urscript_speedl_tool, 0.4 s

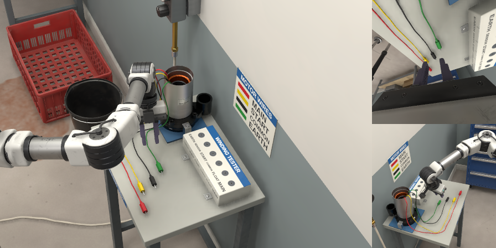R -79 1431 1239, 9 91 -39, 98 -2 19, 28. Camera 1547, 2 74 67, 100 -2 0

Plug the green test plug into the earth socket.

speedl(in_tool([0.034, 0.018, 0.103, -0.11, -0.12, -0.35]), a=5)
rq_move(189)
